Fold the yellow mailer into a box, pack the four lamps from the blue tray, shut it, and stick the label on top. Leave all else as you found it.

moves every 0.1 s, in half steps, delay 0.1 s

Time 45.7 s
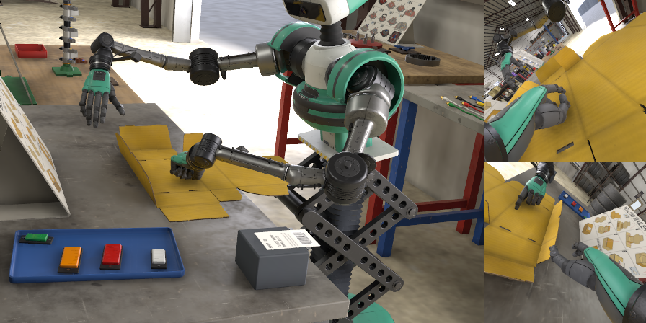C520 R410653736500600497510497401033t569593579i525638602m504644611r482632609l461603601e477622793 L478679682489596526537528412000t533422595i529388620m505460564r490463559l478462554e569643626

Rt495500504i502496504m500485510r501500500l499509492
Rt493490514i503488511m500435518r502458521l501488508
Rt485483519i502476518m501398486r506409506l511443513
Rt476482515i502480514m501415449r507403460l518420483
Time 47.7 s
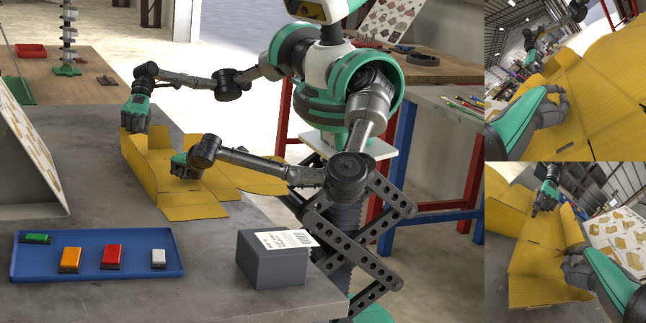C520 R439669735497598482490482402000t533578595i528608622m505540564r490538558l478537555e499644824 L478679681489596526537528412000t533422595i529388621m505460564r490463559l478462554e569643626

R520514420480528502500 Li492530506
R497522418480530502500
R485524432483526503500i501502499 Li492531506
R485516463i501502499
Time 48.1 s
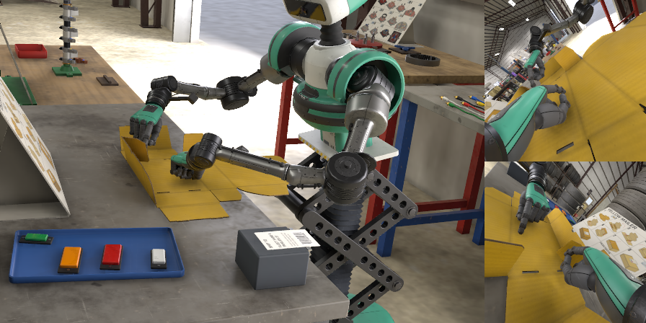C520 R443671718491595470471468410000t533578595i529609622m505540564r490538558l478537555e502651819 L478679682489596526537528412000t533422595i529388621m505460564r490463559l478462554e569643626

hold
hold
Ri499501500 Li492532506
hold
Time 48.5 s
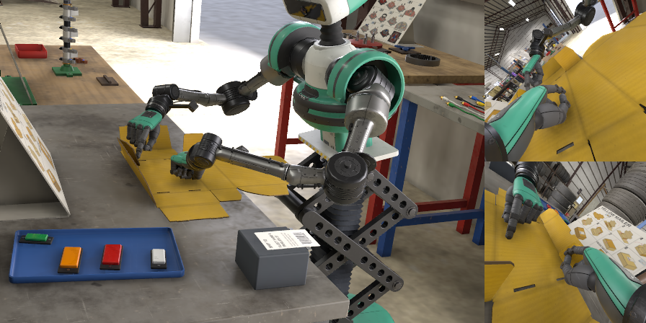C520 R442672716488594468468466412000t533578595i530610621m505540564r490538558l478537555e502652818 L478679682489596526537528412000t533422595i529389621m505460564r490463559l478462554e569643626

R495498508502496499500
R502484531508486498500
R504466554514478496500i499500500 Li492532505
R495452561516476495500 Li492533505
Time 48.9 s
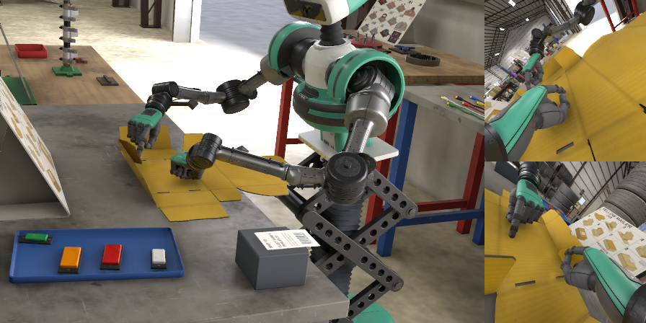C520 R443669720491595471474469408000t533578595i529611621m505540564r490538558l478537555e501648822 L478679682489596526537528412000t533422595i529389621m505460564r490463559l478462554e569643626

R484438554516478495500
R476428538511482496500i500499500
R479436512508482498500 L496524489
R495472480509474499500 L496488489
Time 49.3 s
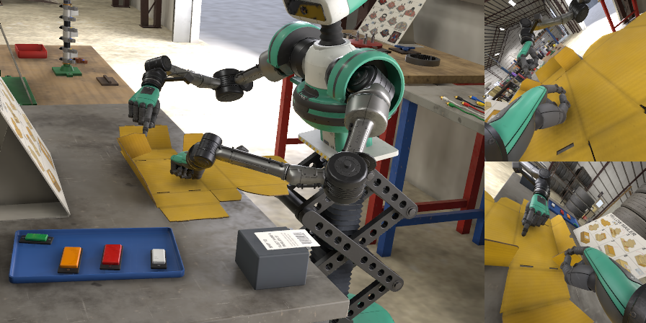C520 R441655731496598478488478403000t533578595i529610621m505540564r490538558l478537555e495640822 L478679682489596526537528412000t533422595i529389621m505460564r490463559l478462554e569643626

R511506452510466501500 L493456481484494493500i494531505
R519518442508464502500 L488440461487492494500i497525502
R524518443508464502500 L484436442490490495500i501504500
R525518445508462502500 L480452424491488496500i504483499
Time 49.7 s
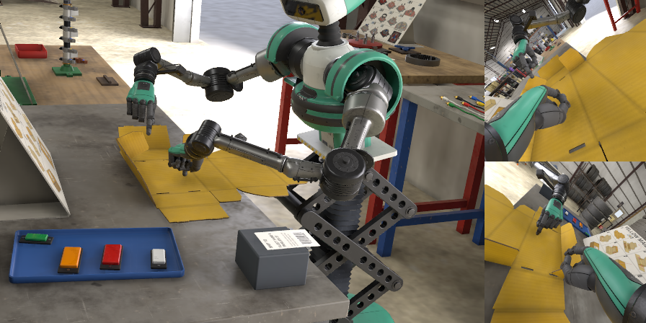C520 R443656721500599484512484402000t533578595i529610621m505540564r490538558l478537555e488640809 L476669675492598519542521412000t533423595i521421626m505460564r490463559l478462554e567637623

R524518446507462503500 L477468411491486496500i504478498
R523520444507462503500 L474476406492486495500i505481498
R523520444508464502500 L471476405492486495500i504488497
R524520446508464502500 L472476407492486495500i503490497e480470493
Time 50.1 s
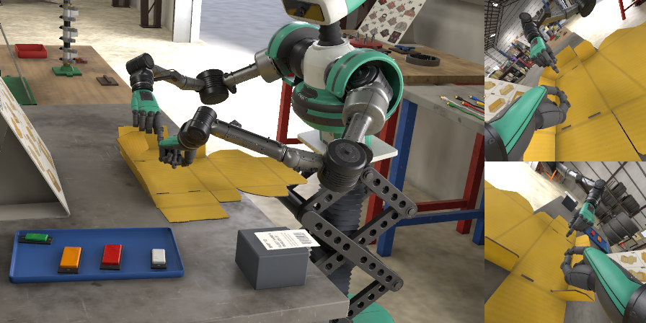C520 R448660710502599490540490409000t533578595i529610621m505540564r490538558l478537555e484638795 L471662656493599513551514415000t533422595i526399624m505460564r490463559l478462554e564632621

R524520446507462503500 L474476406492486495500
R523520449507462503500 L474474406492486495500
R519528458507468503500 L472476407492486495500
R512546474504482502500 L473476409491486496500
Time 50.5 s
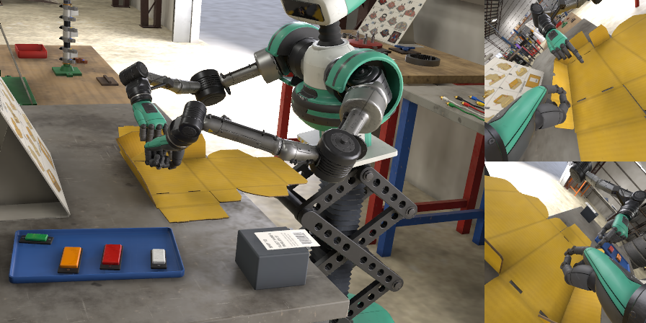C520 R453664699503600496563496423000t533578595i529610621m505540564r490538558l478537555e482635780 L465657635496600507560508421000t533422595i529391622m505460564r490463559l478462554e558626621

R504558488 L477480423491488496500
R499556503 L488488461
R498548508 L497498490497498499500
R497546511
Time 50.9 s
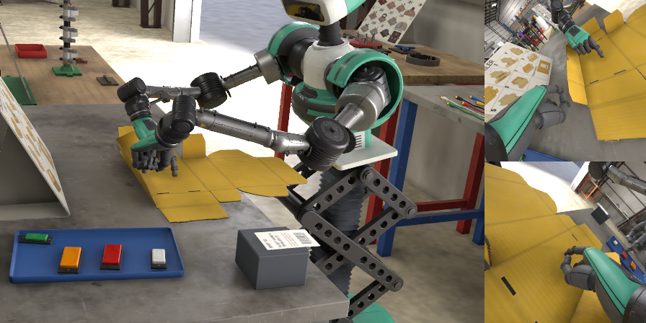C520 R454674697502600497567496426000t533578595i529612620m505540564r490538558l478537555e484638778 L461653622498600503565504424000t533422595i529391622m505460564r490463559l478462554e554622622

R500554507503500501500i500497501
R502550503i501493503
R504542500i501488506
Ri501486507
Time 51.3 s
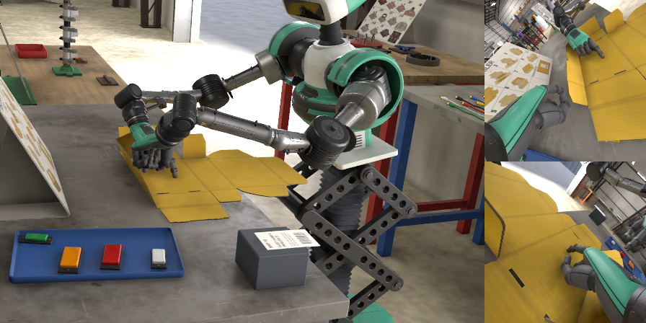C520 R453677698507599492567489426000t533578595i528621616m505540564r490538558l478537555e485639779 L461653623498600502565503424000t533422595i529391622m505460564r490463559l478462554e554622622

Ri501484508
Ri501483508
Ri501482508
L495502496
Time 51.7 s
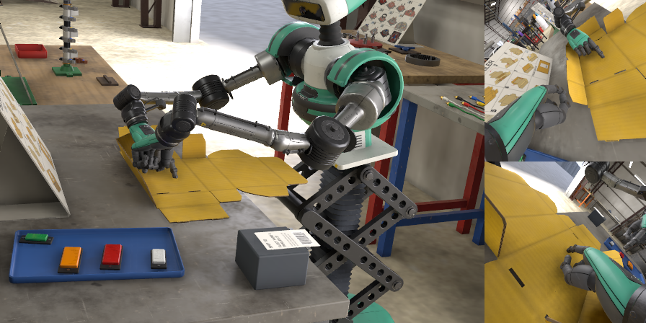C520 R453677698508599491566488426000t533578595i528619617m505540564r490538558l478537555e485639779 L461653623498600502566503425000t533422595i529391622m505460564r490463559l478462554e554622622

Ri501481508
Ri501480508 L497502495
Ri501479508
Ri502481507
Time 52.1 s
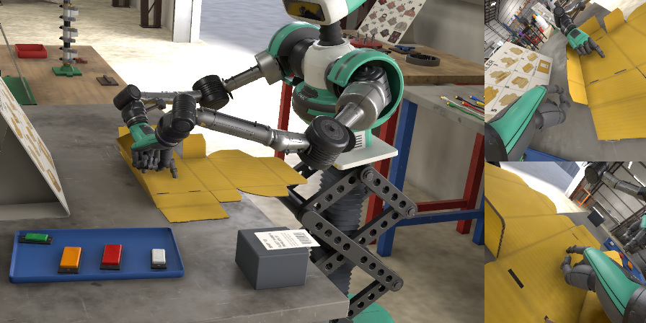C520 R453677698508599490566488426000t533578595i529618618m505540564r490538558l478537555e485639779 L461653622498600502566503425000t533422595i529391622m505460564r490463559l478462554e553622623

Ri502479507
R503530501i502479508
R504522502i501477508
R504520502i501476508
Ri500476507
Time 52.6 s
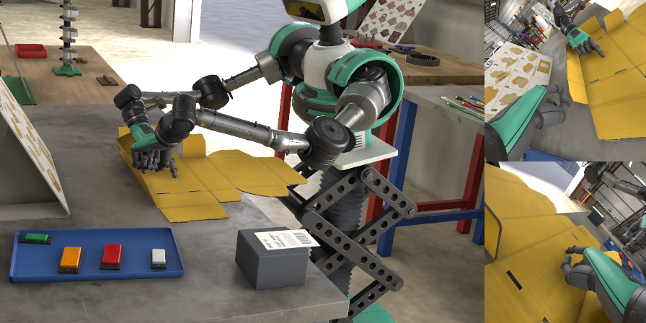C520 R454676697507599492566489426000t533578595i529615620m505540564r490538558l478537555e485639779 L461653622498600502566503425000t533422595i529391622m505460564r490463559l478462554e553622622

Ri500476507
Ri500476506
Ri500475506 L496504500
Ri500475506 L479526492
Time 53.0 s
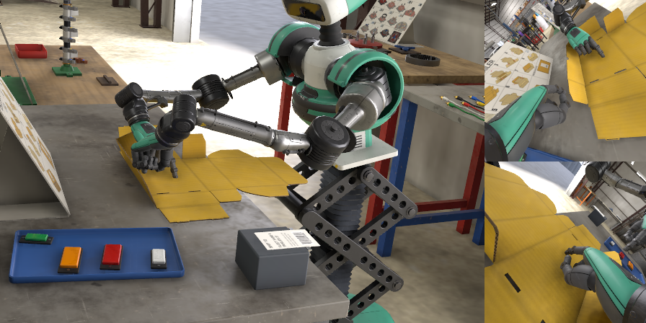C520 R454676697506600492566490426000t533578595i529613620m505540564r490538558l478537555e485639779 L461653622497600502566503425000t533422595i529391622m505460564r490463559l478462554e553622623

Ri500474506 L460552484
Ri500473506 L473566493
L503566505
Ri499472506 L537550515
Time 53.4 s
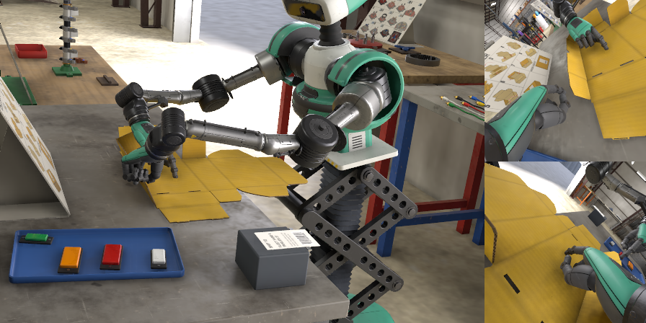C520 R454676697507599492566490426000t533578595i530613620m505540564r490538558l478537555e485639778 L457664621498600503565503424000t533422595i529390622m505460564r490463559l478462554e549625626

L561526524501498502500e584526466
Ri498471505 L571510532505494504500e603518462
L570506539509490507500e608512466
Ri498471505e497500507 L560504550511486510500
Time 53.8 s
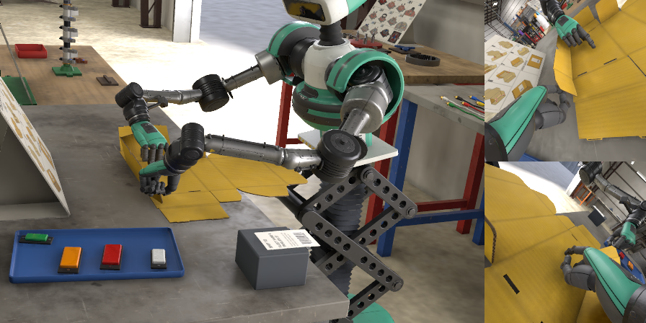C520 R454675697507599492566490426000t533578595i529611621m505540564r490538558l478537555e485639778 L470669627495600504568506427000t533422595i528390621m505460564r490463559l478462554e570630619

L545502564512484509500i501500500
Ri499471506 L524500574513482511500
L503502580512482512500
Ri498470506 L482506576513478513500
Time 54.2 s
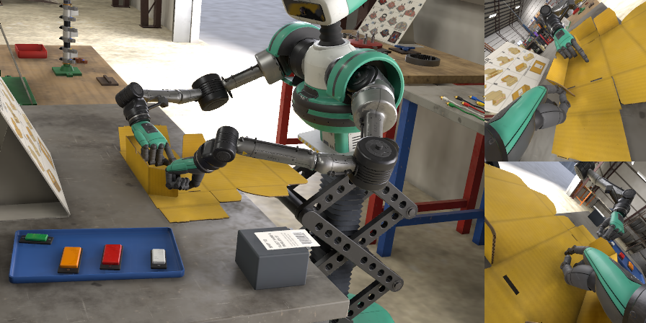C520 R454675697506600492566490426000t533578595i529611620m505540564r490538558l478537555e484638779 L478669641486598511576518437000t533422595i528391622m505460564r490463559l478462554e585629616

L465512570511476514500i502499499
L451518558511474514500i501498499
Ri498469506 L441522545509472515500
L454518528507480512500
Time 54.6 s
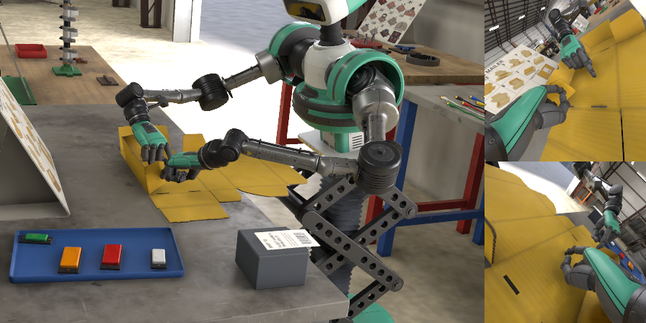C520 R454675697506600492566490426000t533578595i529611621m505540564r490538558l478537555e484638779 L470671655474595515584530454000t533422595i529391621m505460564r490463559l478462554e583635619

hold
hold
L496502498
hold
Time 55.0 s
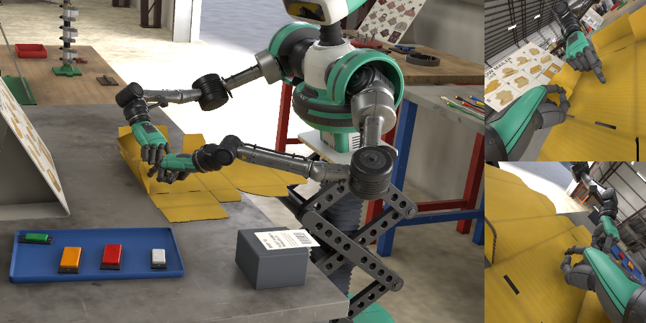C520 R454675697507599492566490426000t533578595i529611621m505540564r490538558l478537555e484638779 L466673657469594515585535460000t533422595i530390621m505460564r490463559l478462554e582636619

hold
L519486484496510493500i499499500
L543468470493522488500
L544450457492526486500
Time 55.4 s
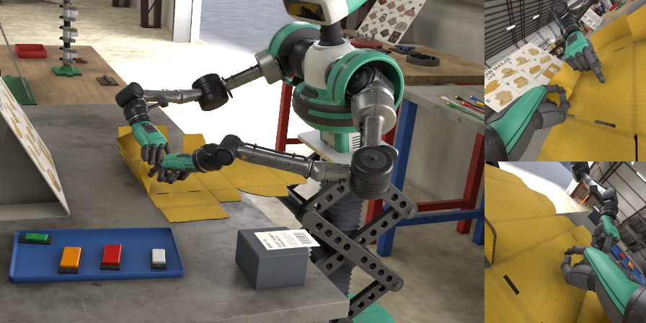C520 R454675697507599492566490426000t533578595i529611621m505540564r490538558l478537555e484638779 L469670655472595514584531455000t533422595i529389621m505460564r490463559l478462554e584632617

L535440453492524486500i499500500
L517426455493518488500i500501500
L505426462497516490500
L510460466499522494500
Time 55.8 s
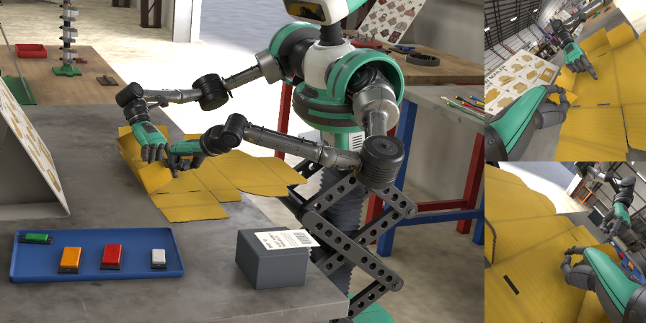C520 R454675697507599492566490426000t533578595i529611621m505540564r490538558l478537555e484638779 L476657646482597513578522441000t533422595i529390621m505460564r490463559l478462554e583626615

L521498469498530497500
L527518467499532498500
L527520467499534498500
L526522470499534498500
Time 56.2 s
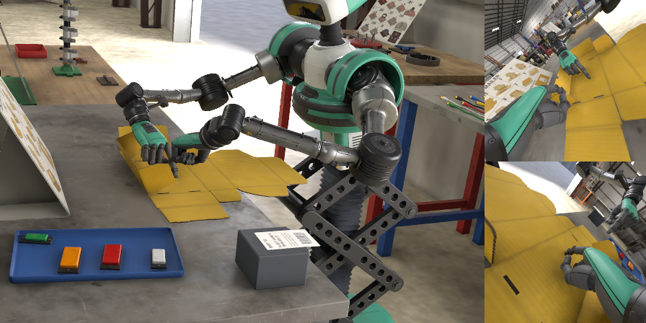C520 R454675697507599492566490426000t533578595i529611621m505540564r490538558l478537555e484638779 L481655639486598515564521426000t533422595i529390621m505460564r490463559l478462554e582627615

L526520470499534498500e488500500
L528520469499534498500e487498501
L525520471498532497500
L513512483499520498500
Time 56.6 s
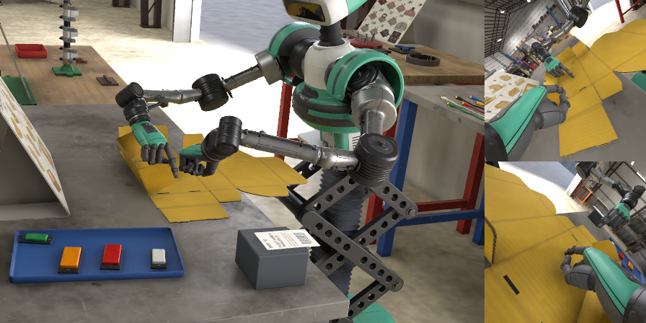C520 R454675697507599492566490426000t533578595i529611621m505540564r490538558l478537555e484638779 L488659633490598518543520412000t533422595i529390621m505460564r490463559l478462554e580627616

Ri498469506 L501506495
hold
L497502499
hold
Lt499506508i498501501m500500501
Ri498468505 Lt496527524i493502502m500499503r500499501l500500501
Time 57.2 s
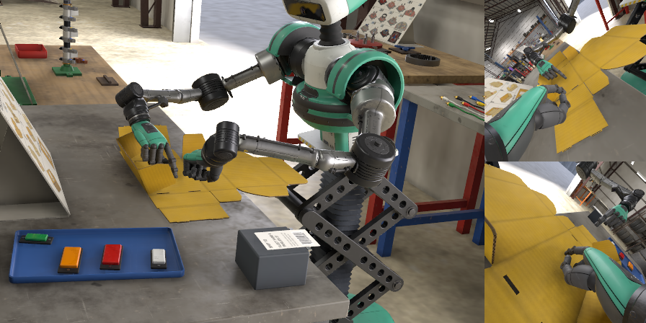C520 R454675697507599492566490426000t533578595i529611621m505540564r490538558l478537555e484638779 L490660631492598518538520410000t533422595i529390621m505460564r490463559l478462554e579627616

Lt491555531i489503502m501498507l501500502
Lt487572522i490504502m501499506r500498505l501499503
Lt486561507i493503501m501497507r500499504l501499504
Lt490539497
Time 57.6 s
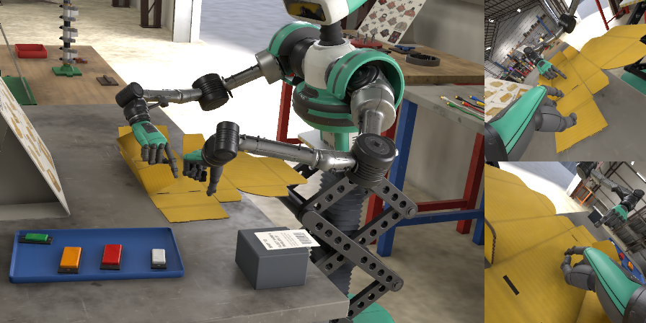C520 R454675697507599492566490426000t533578595i529610621m505540564r490538558l478537555e484638779 L490660631492598518538520410043t523484628i517393623m506459570r491461562l479462557e579627616

Lt495519495m500498503r500500502l500499502
hold
L497504499t499497500i500503501r500499502l500500501
L499516494t499490501i500508502
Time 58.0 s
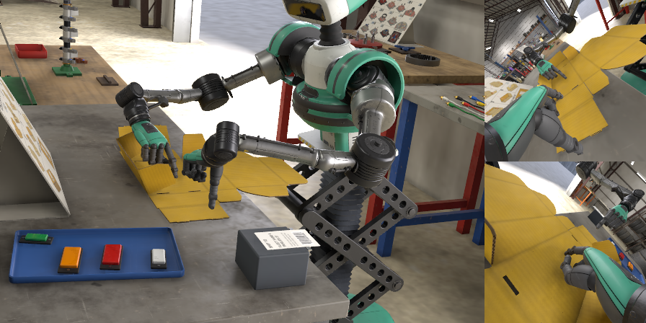C520 R454675697507599492566490426000t533578595i529610621m505540564r490538558l478537555e484638779 L490660631492598518538520410071t516511623i515394624m506456574r491461565l479461559e579627616

L498530489t500486501i500511502
L500538488t500486495i500512500
L502538487t500487488i500511494
L500538488499500498500t501488483i500510489
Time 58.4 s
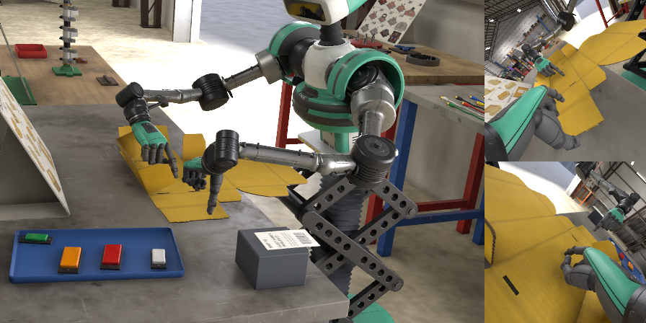C520 R454675697507599492566490426000t533578595i529610621m505540564r490538558l478537555e484638779 L490666629492598518538520410047t515494622i515408625m506456574r491460566l479461560e580629617

L499536491t500495490i501511483
L500530496t500497493i500504492
L498526497i500503493
L497524499t500495498i500502501m500500499l500500499
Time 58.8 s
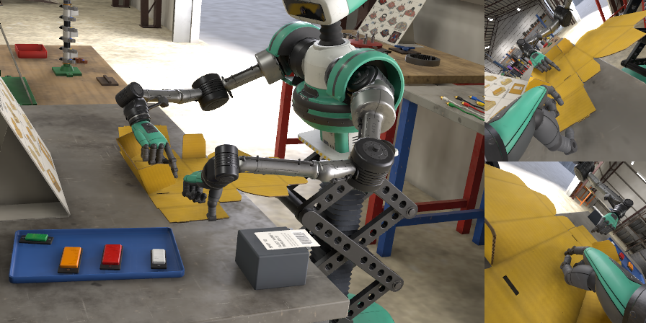C520 R454675697507599492566490426000t533578595i529610621m505540564r490538558l478537555e484638779 L491673627492598517538519410032t516485608i516420611m506456574r491460566l479461560e579631617

L497522499t500499500i500502497m499500500l501500500
L497514499
Lt500502500m500500501
Lt500498499i500501499
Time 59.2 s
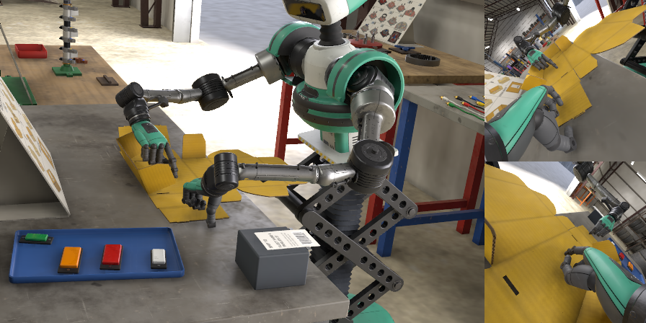C520 R454675697507599492566490426000t533578595i529610621m505540564r490538558l478537555e484638779 L491676627492598517538519409029t516483607i516422608m506456574r491460566l479461560e579632618

Lt500499500i500502500
Lt501493499i501507499m500500498r499499498l500500498
Lt501488498i502512497m500500497r500500497l500500497
Lt501487497i502513496m500500497r500500497
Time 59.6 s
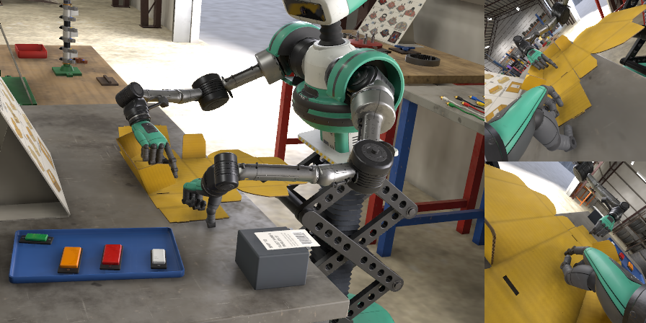C520 R454675697507599492566490426000t533578595i529610621m505540564r490538558l478537555e484638779 L491676627492598517538519409019t517477606i517429606m506456573r490460564l479461558e579632618

Lt500504500i500496501m500500502r500500502l500500502
Li499492503m500500502r500500502l500500502
hold
Lt500504501m500500501r500500501l500500501
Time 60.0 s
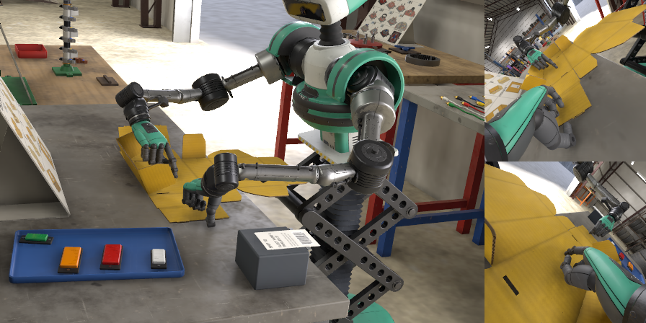C520 R454675697507599492566490426000t533578595i529610621m505540564r490538558l478537555e484638779 L491676627492598517538519409023t517480606i517426608m506456574r490460565l479461559e579632618

hold
hold
L497502502
L495502503
hold
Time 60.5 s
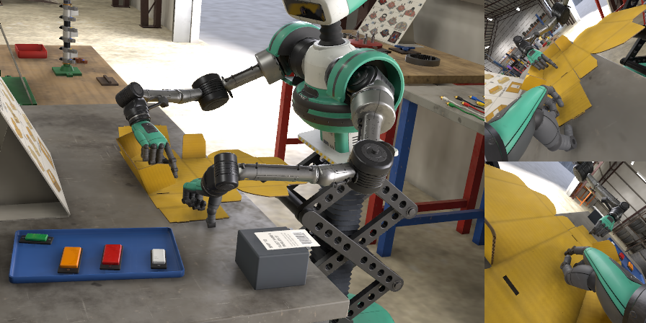C520 R454675697507599492566490426000t533578595i529610621m505540564r490538558l478537555e484638779 L491676628492598517538519409025t517481606i517426608m506456575r490460566l479461560e579632618

hold
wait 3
L496504505
L491504512t499499500
L488504519
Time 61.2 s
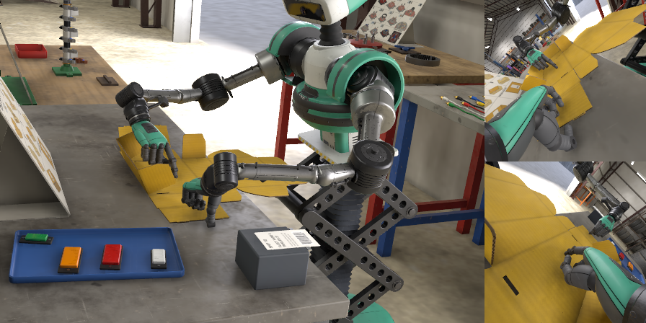C520 R454675697507599492566490426000t533578595i529610621m505540564r490538558l478537555e484638779 L490676629492598517538519409025t516481606i517426608m506456575r490460566l479461560e579632618

Ri499468505 L487504522
L488502519
Lt500499500
Ri497472504 L493504509
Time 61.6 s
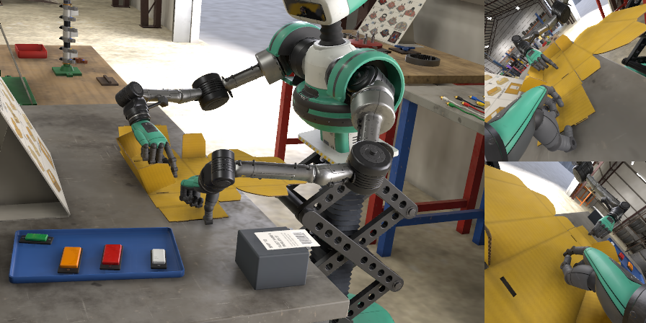C520 R454675697507599492566490426000t533578595i531606622m505540564r490538558l478537555e484638779 L489676631492598517538518409026t516483607i517426608m506456575r490460566l479461560e579633618

Ri496473504 Lt500497499
hold
Ri496474504 L495500503t501496498
L493494509
Ri496475504 L491486512
L492482514t501495498
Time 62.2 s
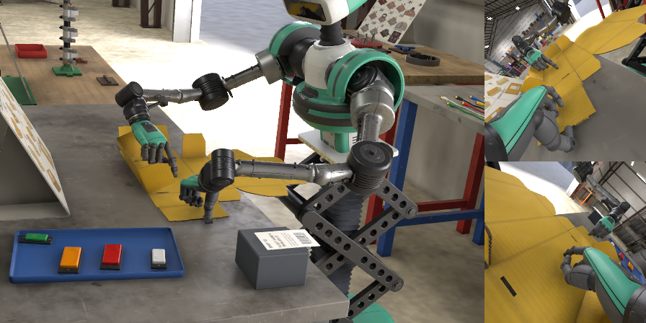C520 R454675697507599492567489426000t533578595i530606622m505540564r490538558l478537555e484638779 L489675631492598517538518410027t517483607i517426608m506456575r490460566l479461560e578632618

Ri496476504 L492480514t501495497
Ri496477504 L493476516t501494497
L491474517
Ri495478504 L490472522t501494497
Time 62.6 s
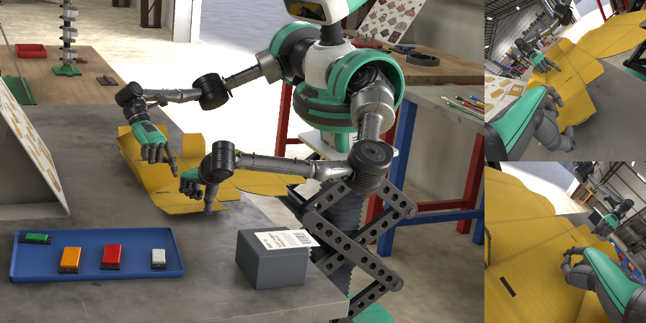C520 R454675697507599492567489427000t533578595i530606622m505540564r490538558l478537555e484638779 L489670632492598517538518410026t517482607i517426608m506456575r490460566l479461560e578631617

L487472529
Ri495479504 L485476533t502495497
L482484536
Ri496480504 L481494539
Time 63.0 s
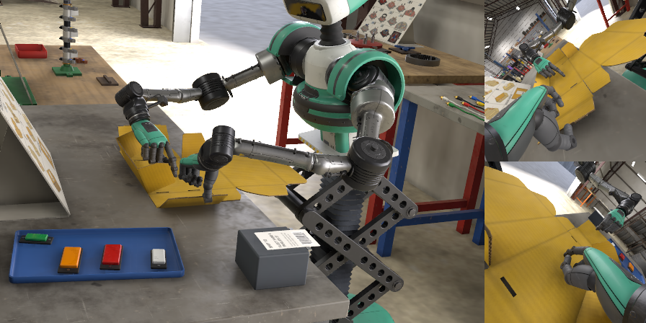C520 R454675697507599492567490427000t533578595i529606622m505540564r490538558l478537555e484638779 L487663636492598516538518410022t517478605i517426608m506456575r490460566l479461560e577630617

Ri496480504 L480502545t502499500
Ri496481505 L477510551504500500500t503502501
Ri496481505 L474516558507500500500t503504503
Ri497482505 L474522558510502501500t503506503
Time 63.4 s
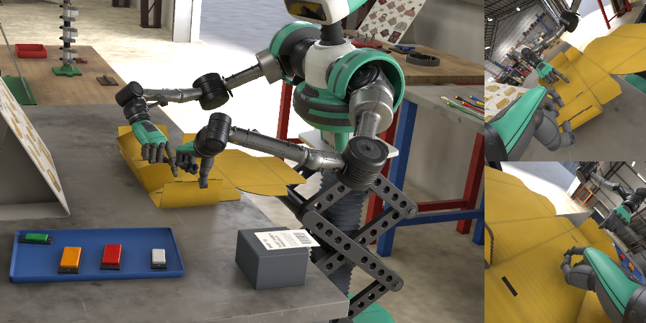C520 R454675698507599492567490427000t533578595i528608622m505540564r490538558l478537555e484638779 L483659646491598518538520410018t517474602i517426608m506456575r490460566l479461560e573631619

L477524544510500501500t503508504
L486510520t502507503
Ri497480505 L496502505503500501500t500504502
Ri496480504 Lt499502501
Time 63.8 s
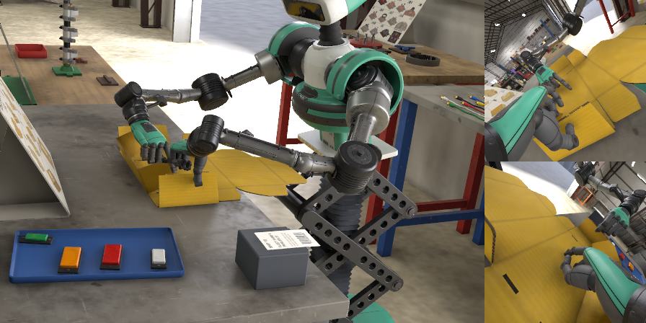C520 R454675698507599492567489427000t533578595i529609622m505540564r490538558l478537555e484638779 L480661653490597522538524411026t521482606i517426608m506456575r490460566l479461560e572634620

Ri496480504
Lt499499500
Ri497482504 L502502480497500499500t499499500e508488493
Ri497483504 L518500445493500497500
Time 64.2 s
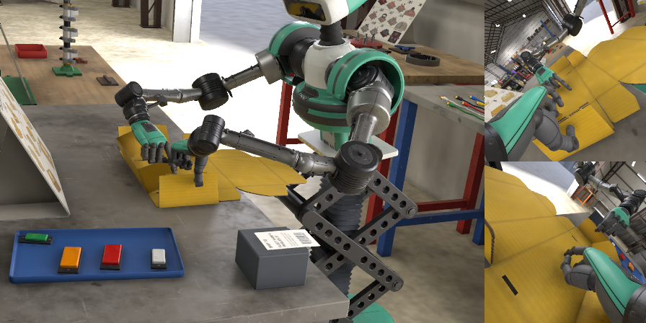C520 R454675698507599492567490427000t533578595i529608622m505540564r490538558l478537555e484638779 L480662653490597522538524411027t520483607i517426608m506456575r490460566l479461560e572633620

L526484426492500495500t499499500
Ri496483504 L523454437t499498499
L526456473t498498499
L542502519499500498500
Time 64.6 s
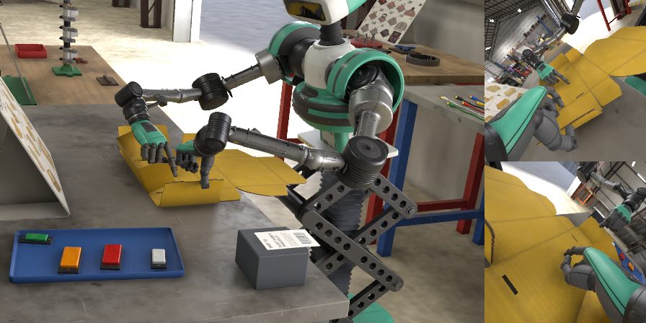C520 R454675698507599492567490427000t533578595i529609622m505540564r490538558l478537555e484638779 L486655640492598518538520410025t518481607i517426608m506456575r490460566l479461560e577628617

Ri496484504 L557546552t498500500
L563560562t499500500
L559562560e569478494
L552562552
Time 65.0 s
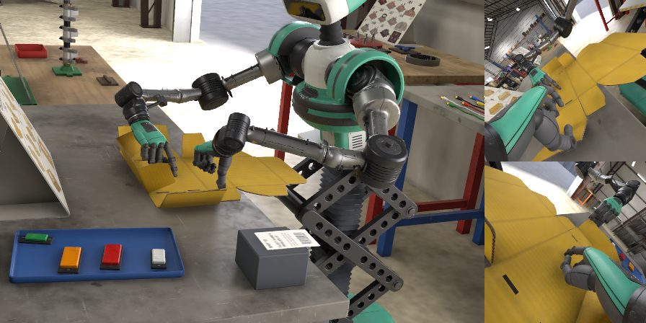C520 R454675698507599492567490427000t533578595i529609622m505540564r490538558l478537555e484638779 L498663651492598517538519409025t516481606i517426608m506456575r490460566l479461560e592626615

Ri497484503 L539560537
L517556517
L502542503
Ri497483504 L496522498
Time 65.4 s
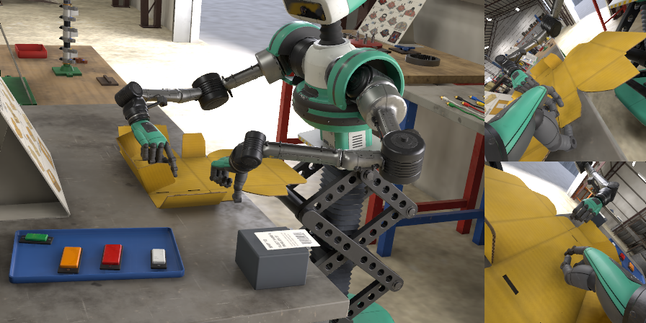C520 R454675698507599493567490427000t533578595i529609621m505540564r490538558l478537555e484638779 L506675658493598518538519410025t516481606i517426608m506456575r490460566l479461560e597625615

Ri496482504 L496508498500500500500
hold
Ri496482505
hold
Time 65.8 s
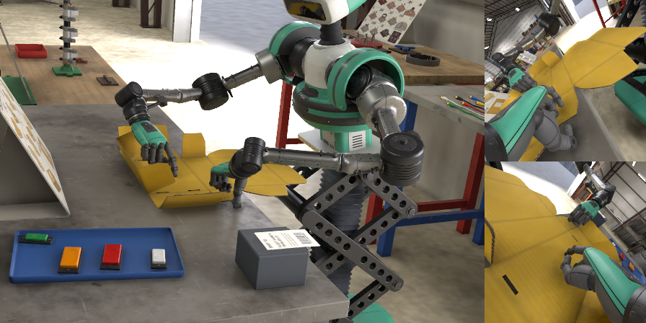C520 R454675698507599492567490427000t533578595i529609621m505540564r490538558l478537555e484638779 L506676658492598517538519410024t517481606i517426608m506456575r490460566l479461560e597625615

hold
L497504502
Ri497483505 L492502510
L489502516t500500501
L488502519
Ri497484505 L490502515
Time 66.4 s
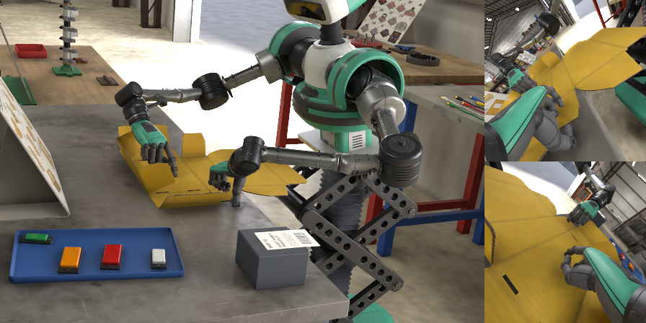C520 R454675698507599492567490427000t533578595i529609621m505540564r490538558l478537555e484638779 L504676661492598517538519410025t516481606i517426608m506456575r490460566l479461560e595627616

hold
hold
Ri496485504
Ri496486504 Lt500498499
L496500500
